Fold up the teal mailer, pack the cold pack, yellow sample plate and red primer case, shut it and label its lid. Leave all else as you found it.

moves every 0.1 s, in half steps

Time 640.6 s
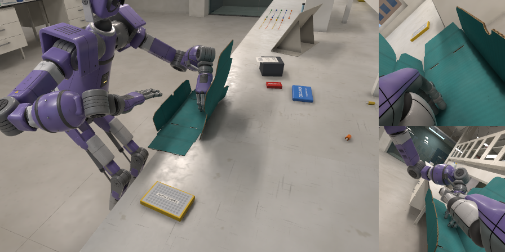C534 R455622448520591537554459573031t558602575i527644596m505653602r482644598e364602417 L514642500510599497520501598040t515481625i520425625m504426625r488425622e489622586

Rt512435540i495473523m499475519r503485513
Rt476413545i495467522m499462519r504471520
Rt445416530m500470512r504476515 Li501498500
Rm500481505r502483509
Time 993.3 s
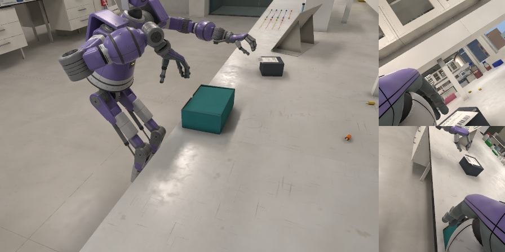C534 R482612509495600496576507565096t516488623i521604625m504606626r488607621e401581469 L586619612561568459443573538022t515472625i521435625m504435626r487434621e492600696

L500526485479500469500
L501530487479498469500
L504528488479498469500
L508530486482498471500
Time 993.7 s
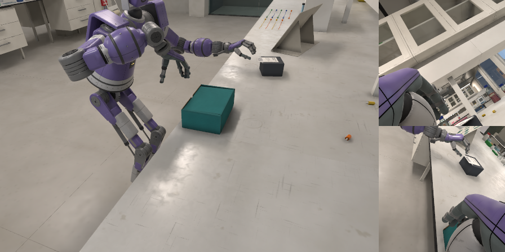C534 R482612509495600496576507565096t516488623i521604625m504606626r488607621e401581469 L587624609573546450462589526022t515472625i521435625m504435626r487434621e483629684

L517524483489498483500
L526520479
L529510480
L525504482
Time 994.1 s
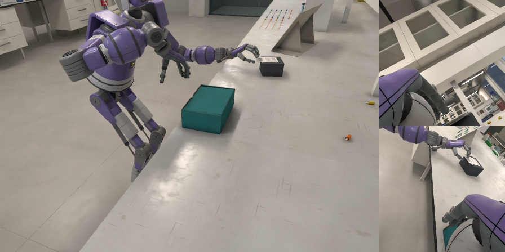C534 R482612509495600496576507565096t516488623i521604625m504606626r488607621e401581469 L592627605576541449466591523022t515472625i521435625m504435626r487434621e483639670

L522500485
L521498488
L512500491
L505500496
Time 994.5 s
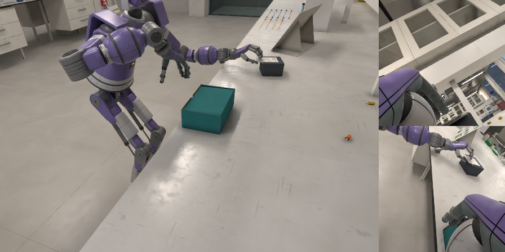C534 R482612509495600496576507565096t516488623i521604625m504606626r488607621e401581469 L595627602576541450466591523022t515472625i521435625m504435626r487434621e486638667

hold
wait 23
Lt500495500i500504500m500505500r500504500
Lt500494500i500505500m500506500r500505500
Li500505500m500506500r500505500
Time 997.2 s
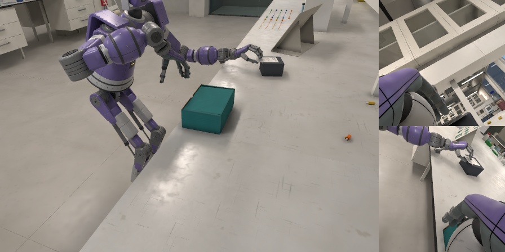C534 R482612509495600496576507565096t516488623i521604625m504606626r488607621e401581469 L595627602576541450466591523015t515468625i521438625m504438626r487437622e487638667

Lt500495500i500505500m500506500r500505500
Lt500495500i500505500m500506500r500505500
Lt500495500i500505500m500506500r500505500
Lt500495500i500506500m500506500r500505500
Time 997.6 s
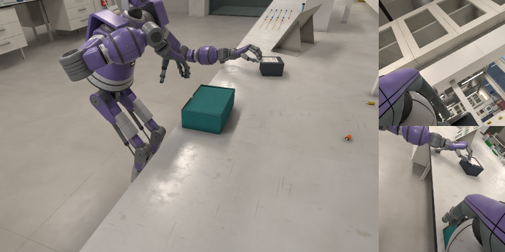C534 R482612509495600496576507565096t516488623i521604625m504606626r488607621e401581469 L595627602576541450466591523003t515463625i521444626m504445626r487443622e487638667

Lt500495500i500506500r500505500
Lt500497499i500502499m500502499r500507500
Lt501490496i499504497m500503497
Lt502484493i499507496m501505496
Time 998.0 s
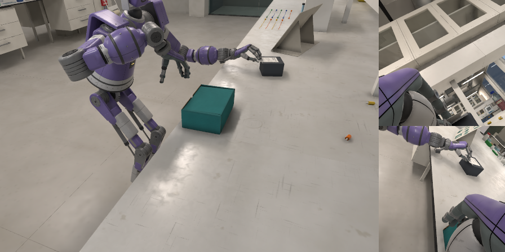C534 R482612509495600496576507565096t516488623i521604625m504606626r488607621e401581469 L595627602576541450466591522000t515461625i521446625m504447626r487449622e487638667

Lt502483493i499508496m501506496r501503499
Li500509497r501504498
L498502501500500500500
hold
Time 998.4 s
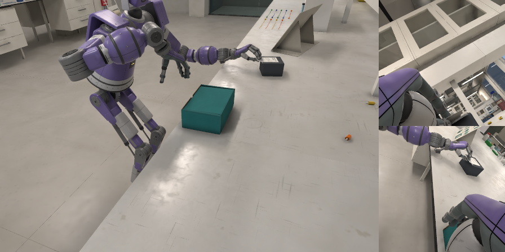C534 R482612509495600496576507565096t516488623i521604625m504606626r488607621e401581469 L595626602576541450466591523000t516459624i521447625m505447625r487450622e487638667

hold
Lm500506498
L494498500
L484492504
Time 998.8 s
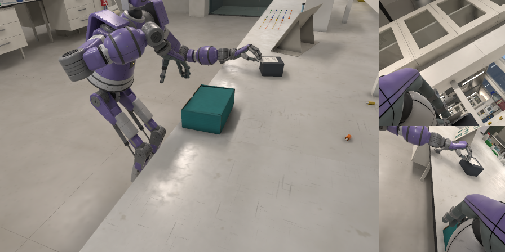C534 R483612509495600496576507565096t516488623i521604625m504606626r488607621e401581469 L595626602576541450466591523000t516459624i522447625m504448625r487450622e486638667

L477484507
L470478512
L475476512
L475470514t500488495i498509496
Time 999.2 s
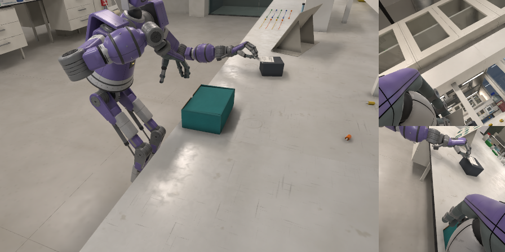C534 R482612509495600496576507565096t516488623i521604625m504606626r488607621e401581469 L590622604576541450466591523000t516458623i522447625m504448625r488453620e484637673

L475460518
L473452524
L468448521500504500500
L455452511500510500500
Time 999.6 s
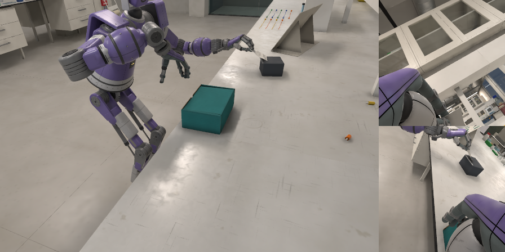C534 R482612509495600496576507565096t516488623i521604625m504606626r488607621e401581469 L584613609576541449466591523000t516458623i520447625m504448625r488453620e482630683

L443458497501516502500
L433468481503524501500
L429474472503530501500
L427478466503532501500
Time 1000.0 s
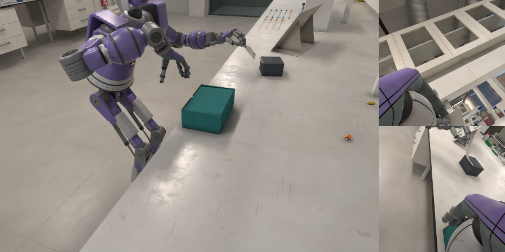C534 R482612509495600496576507565096t516488623i521604625m504606626r488607621e401581469 L570605605566542438469591529000t516458623i520447625m504448625r488453620e479621693

L427478468503530503500
L426478469503530503500
L426478469501532502500
L427478468501532502500
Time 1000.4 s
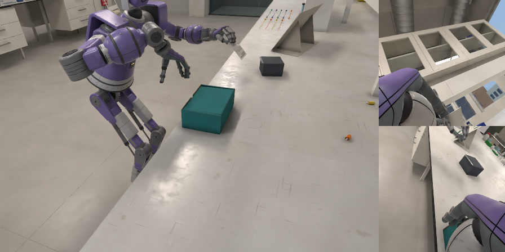C534 R482612509495600496576507565096t516488623i521604625m504606626r488607621e401581469 L553601598550545426476590537000t516458623i520447625m504448625r488453620e478612700

L427478468503530503500
L425478467503530503500
L440482474503526501500
L472492488
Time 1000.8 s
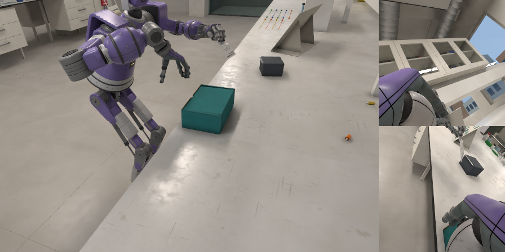C534 R482612509495600496576507565096t516488623i521604625m504606626r488607621e401581469 L538596591533547418483588544000t516458623i520447625m504448625r488453620e479604703

L493498498500504500500
hold
hold
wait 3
Lt500488496m500505497
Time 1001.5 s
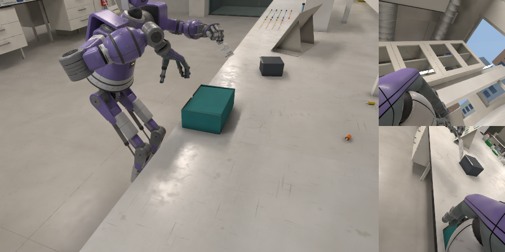C534 R482612509495600496576507565096t516488623i521604625m504606626r488607621e401581469 L537596591532547418483588544000t516458623i520447625m504448625r488453620e479603703

hold
hold
hold
hold
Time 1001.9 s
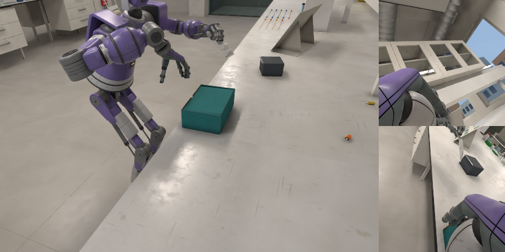C534 R482612509495600496576507565096t516488623i521604625m504606626r488607621e401581469 L537596591532547418483588544000t515458624i520447625m504448625r488453620e479603703

hold
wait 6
Lt499488495
hold
hold
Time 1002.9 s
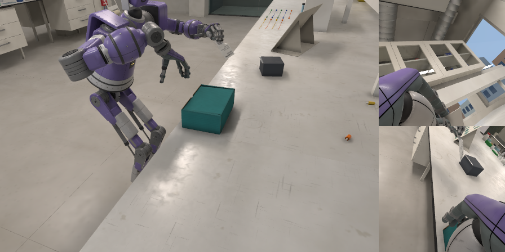C534 R482612509495600496576507565096t516488623i521604625m504606626r488607621e401581469 L537596591532547418483588544000t515458624i520447625m504448625r488453620e479603703

hold
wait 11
B500497500
B500493500
B501487500
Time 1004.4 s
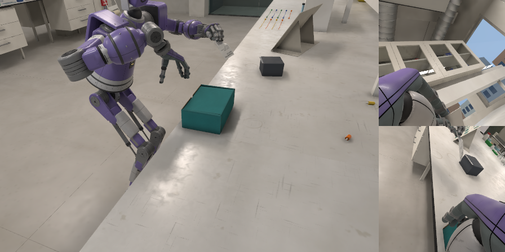C534 R482612507495600495576507565096t516488623i521604625m504606626r488607621e401581468 L536596589532547417483588544000t515458623i520447625m504448625r488453620e479603702

Lt498489496i501510496 B501481500
L500500496 B501476500
B501472499
Li499508497 B502468499
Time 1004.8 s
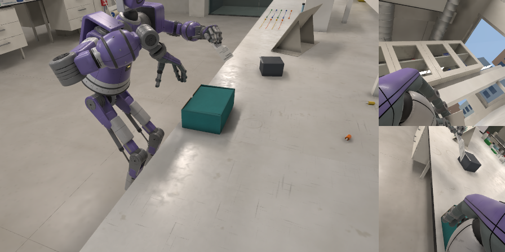C534 R478612497495600495576507565096t516488623i521604625m504606626r488607621e398581458 L533596579531547417484588544000t515458624i522447625m504448625r488453620e476603692

B502466500
B502464500
B502464499
B502465499
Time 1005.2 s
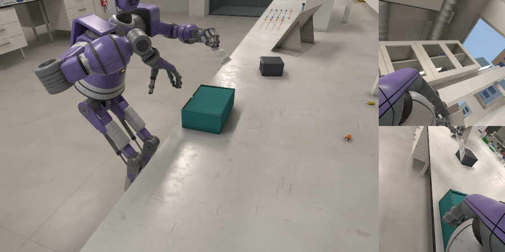C534 R473612482495600496576507565096t516488623i521604625m504606626r488607621e393581444 L528596564531547417484588544000t515458624i522447625m504448625r488453620e471603678

B502466500
B501469500
B501472500
Lt499488495 B501476500
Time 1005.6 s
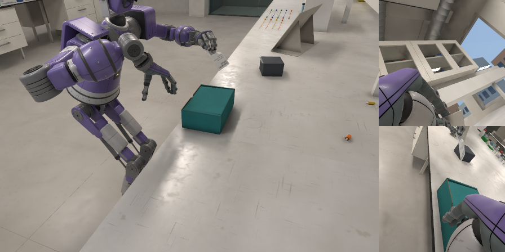C534 R469612469495600496576507565096t516488623i521604625m504606626r488607621e388581431 L524596551531547417484588544000t515458624i522447625m504448625r488453620e467603665

B501482500
B501488499
B500493499
hold
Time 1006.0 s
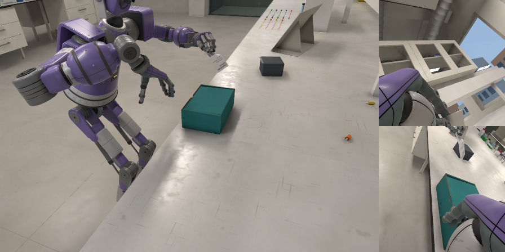C534 R467612465495600496576507564096t516488623i521604625m504606626r488607621e386581426 L522596546531547417484588544000t515458624i522447625m504448625r488453620e465603659

hold
hold
hold
hold
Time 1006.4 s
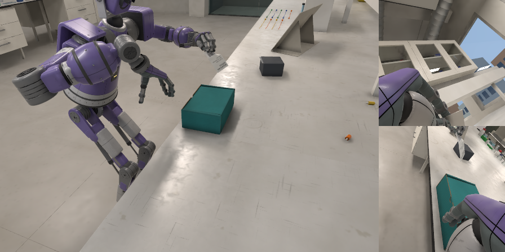C534 R467612465495600496576507564096t516488623i521604625m504606626r488607621e386581426 L522596547531547417484588544000t515458624i522447625m504448625r488453620e465603659

hold
hold
Lt500488496m501506497
hold
hold
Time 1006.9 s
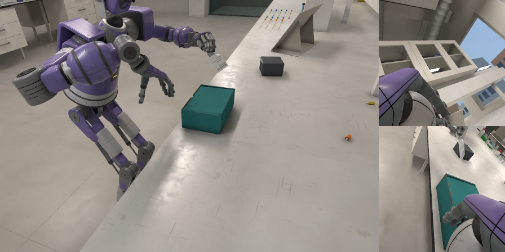C534 R467612465495600496576507564096t516488623i521604625m504606626r488607621e386581426 L522596547531547417484588544000t515458624i522447625m504448625r488453620e465603659

hold
hold
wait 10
Lt501488495
hold
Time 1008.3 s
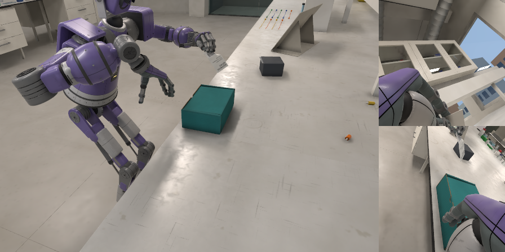C534 R467612465495600496576507564096t516488623i521604625m504606626r488607621e386581426 L522596547531547417484588544000t515458624i522447625m505448625r488453620e465603659

hold
hold
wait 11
R519498499 L496508457495494498500
R538498498501498502500 L491514411490486496500
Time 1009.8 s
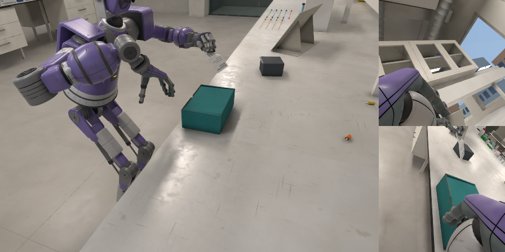C534 R469612465495600496576507564096t516488623i521604625m504606626r488607621e388582425 L522597544533546417483589543000t515458624i522447625m505448625r488453620e467606657

R550498495 L490516388488484492500
R547498494503498503500 L487516387488484492500
R543496496503498501500 L485514392489484494500
R546496497501496502500 L484514390489484494500
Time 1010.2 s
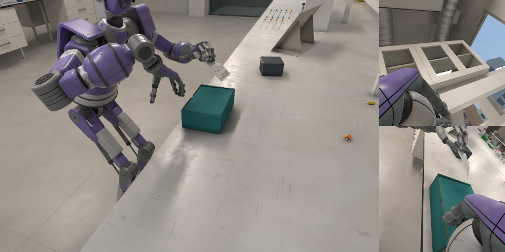C534 R479611464493600497575507566096t516488623i521604625m504606626r488607621e400586425 L520600520544537418483593533000t515458624i522447625m505448625r488453620e475627636

R546496497 L486516387489484494500
R548496496501498502500 L487518385489484494500t501489496i499509496e476584352
R546496497501498502500 L486516387488484492500e456572352
R546498497501498502500 L484514390488484492500e434562350
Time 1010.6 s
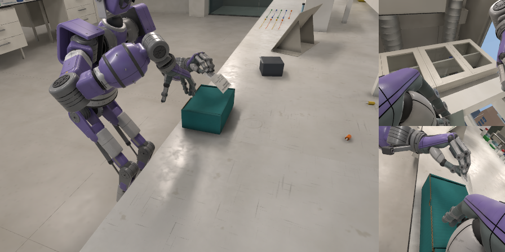C534 R489610464491600498573508568096t516488623i521604625m504606626r488607621e412588427 L518603497556527421485596523000t516458624i522447625m505448625r488453620e470645606

R546496497503498501500 L482518406491486495500e414548364
R543496496 L479522426492488497500e404534387
R546496497501498502500 L474528461495494498500e408524431
R546496497501498502500 L471530497e427516479
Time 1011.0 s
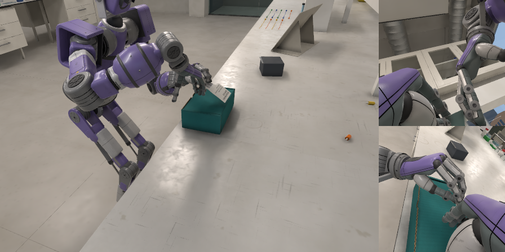C534 R498610462489599499572508569096t516488623i521604625m504604626r488607621e422588429 L514607481563521425486598516000t515458624i522448625m505448625r488453620e452653582

R548496501501496502500m500503499 L471530509e442512501
R548498501m500503499 L478530509503500501500t501490496i499506497r500499500e462508508
R546502501501498502500 L484526504507500506500t501488496i499507497e498504522
R546508503i498504499 L487526505511500511500t498488496i499510496m500504498e530498538
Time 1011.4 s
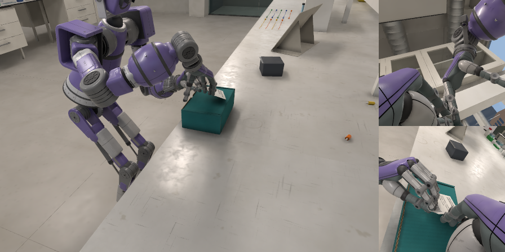C534 R508610463487599499570509571096t516488623i522602625m504607625r488607621e432587434 L509613483563524426485597518000t519459624i521445625m505450624r488453620e444655584

R538524519502500499500i498505498 L491522506513500512500t498487495i499508497m500502499e553492541
R528540532i500503499m500499500 L498516501516502513500t499485494i499508497m500503498e561488534
R518546529i500501500 L499514498516502513500e561486523
R509538518i501499500 L501512497516500513500i499509497m500504498
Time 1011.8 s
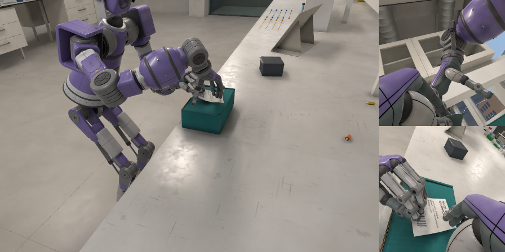C534 R514617468487599500570509571096t516488623i521607624m504606625r488607621e437590437 L508618483559537428476593528000t518458624i521446625m504449624r488452620e455653591

R502532510 L502510499516500513500
R499526503 L504508499515500511500
R500516500 L502506499509500507500t500486494
hold
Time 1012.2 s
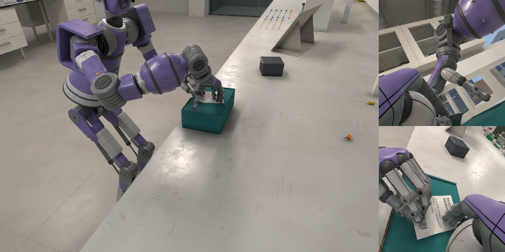C534 R515621469489599501570507571096t516488623i521606624m504606624r488607621e436593437 L508620483556548433469588537000t518458624i521446625m504450624r488452620e463650592

R499510498m500501501
hold
hold
Rm499501501
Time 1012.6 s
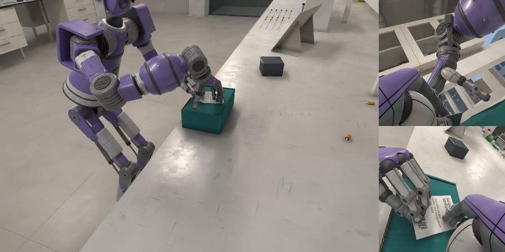C534 R515621469490599501570507571096t516488623i521606624m505606625r488607621e436593437 L508620483556548433469587537000t518458624i521446625m504450624r488452620e463650592

hold
Rm499502501
hold
hold
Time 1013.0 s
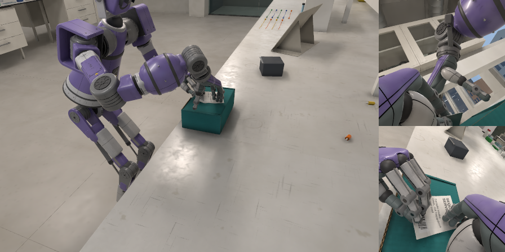C534 R515621469490599501570506571096t516488623i521606624m505606625r488607621e436593437 L508620483556548433469587537000t518458624i521446625m504450624r488452620e463650592

Rm498502501
hold
hold
hold
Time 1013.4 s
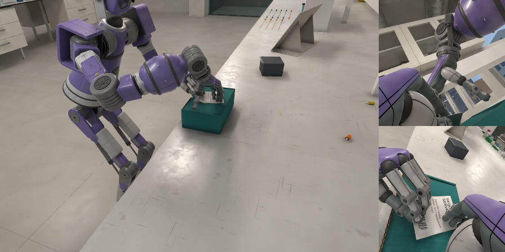C534 R515621469490599501570506571096t516488623i521606624m504606626r488607621e436593437 L508620483556548433469587537000t518458624i521446625m504450624r488452620e463650592

hold
Rm498503500
hold
hold
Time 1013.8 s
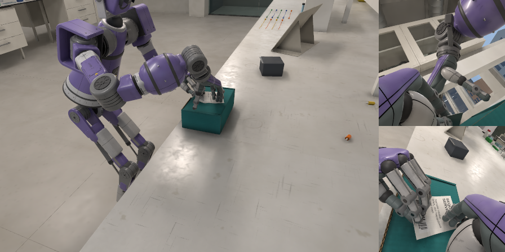C534 R515621469490599501570506571096t516488623i521606624m504606626r488607621e436593437 L508620483556548433469587537000t518458624i521446625m504450624r488452620e463650592

hold
hold
hold
hold
Rm499503500
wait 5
Lt501486494m500504498
Rm498503500
hold
hold
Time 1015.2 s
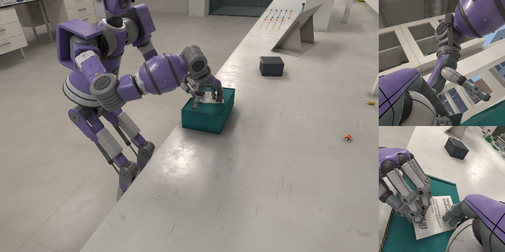C534 R515621469490599501570506571096t516488623i521606624m504606625r488607621e436593437 L508620483556548433469587537000t518458624i521446625m504450624r488452620e463650592

hold
hold
R498496494
R497482488
R497468486m500501500
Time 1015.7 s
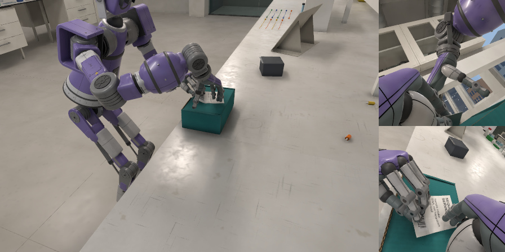C534 R514619467488599501570508571096t516488623i521606624m502609625r488607621e436592437 L508620483556548433469587537000t518457623i521446625m504450624r488452620e463650592

R495466487m501498500
R495478493 L500500500
Rm501498500
R500500500
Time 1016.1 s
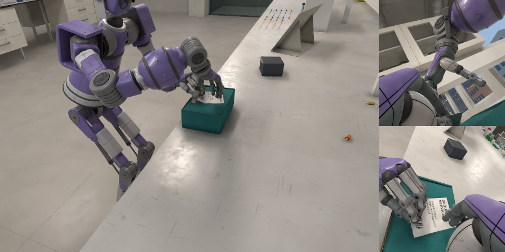C534 R514615466488599500570508571096t516488623i521606624m504607625r488607621e436590436 L508620483556549433469587537000t518457623i521446625m504450624r488452620e463650592

hold
hold
hold
hold
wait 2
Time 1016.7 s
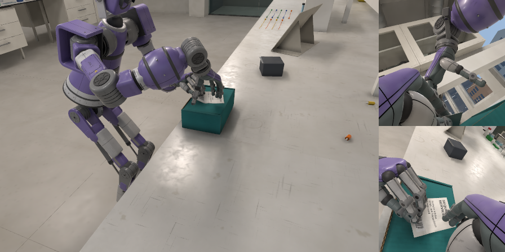C534 R514615466488599500570508571096t516488623i521606624m504607625r488607621e436590436 L508620483556548433469587537000t518457623i521446625m504450624r488452620e463650592

hold
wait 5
Lt501487495m501505498
hold
hold
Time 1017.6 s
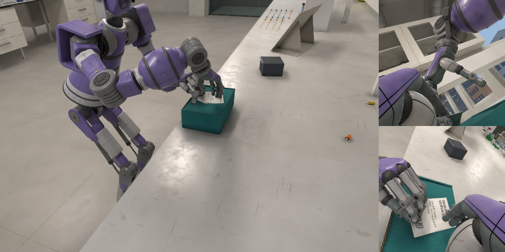C534 R514615466488599500570508571096t516488623i521606624m504607625r488607621e436590436 L508620483556548433469587537000t518458624i521446625m505450624r488452620e463650592

L502496499497500497500
L504492500493500494500
L504492500493500492500
L504492500491500493500
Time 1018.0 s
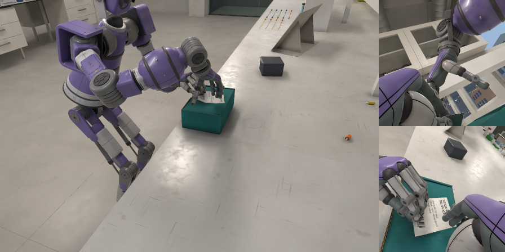C534 R514615466488599500570508571096t516488623i521606624m504607625r488607621e436590436 L509619483558544431472590534000t518458624i521446625m505450624r488452620e461651592

L504490500491500493500
L503492501493500494500
L503494501496500495500
hold
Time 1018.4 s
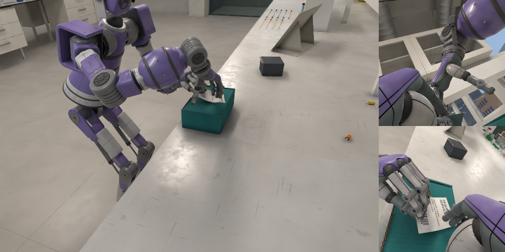C534 R514615466488599500570508571096t516488623i521606624m504607625r488607621e436590436 L510617483559538429476593529000t518458624i521446625m505450624r488452620e458652591

hold
hold
hold
hold
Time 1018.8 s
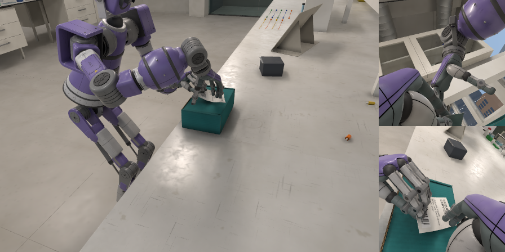C534 R514615466488599500570508571096t516488623i521606624m504607625r488607621e436590436 L510617483559538429476593529000t518458624i521446625m505450624r488452620e458652591

hold
hold
hold
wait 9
R500486485 L506488498
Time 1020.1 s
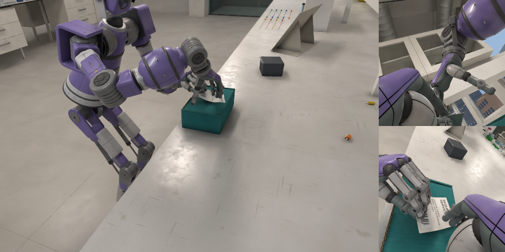C534 R514615466488599500570509571096t516488623i521606624m504607625r488607621e436590436 L510616483559538429476593529000t518458624i521446625m505450624r488452620e458652591

R500472468e503474497 L509474496498500501500
R502466461 L512472497493502503500
R501472465 L511478500488508507500
R500482478 L512482502480512510500
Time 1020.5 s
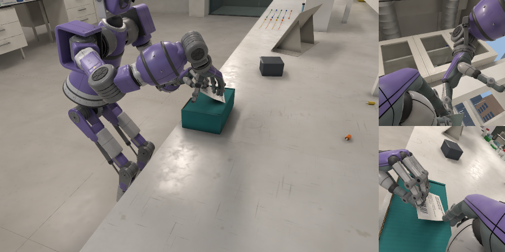C534 R514608458488599501570508571096t516488623i521606624m504607625r488607621e437585436 L512611482555535424474594524000t518458624i521446625m505450624r488452620e461651590

L512484504475514514500
R499498498 L510488503474516515500
L510488503471516514500
R500500500 L510490503471516514500
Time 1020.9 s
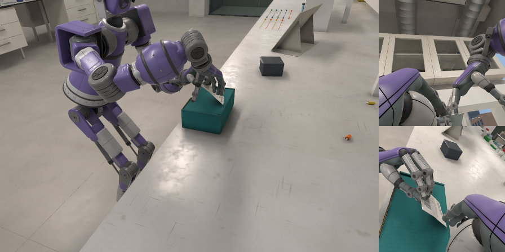C534 R514608458488599500570508571096t516488623i521606624m504607625r488607621e437585436 L514608483543523413466594508000t518458624i521446625m505450624r488452620e458652588

L510490503475514514500t502487495i500509496m500505497
L507494502484508508500
hold
L500500500498500501500
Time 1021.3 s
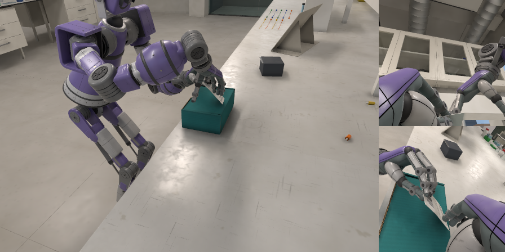C534 R514608458488599500570508571096t516488623i521606624m504607625r488607621e437585436 L514606483537517409462592501000t519458624i521446625m505451624r488452620e455653585

hold
hold
hold
hold
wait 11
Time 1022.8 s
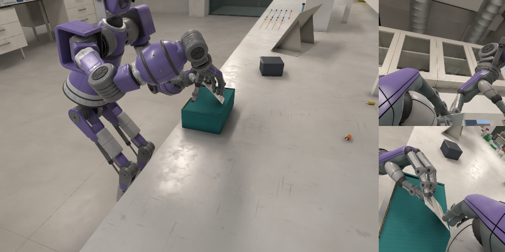C534 R514608458488599500570508571096t516488623i521606624m504607625r488607621e437585436 L514606483537517409461592501000t519458624i521446625m505451624r488452620e454653585

R501500508 L498504501512508491500
R500500517 L498508501521514483500
R502502521 L499512503521514483500
R501502519 L495514504516510487500
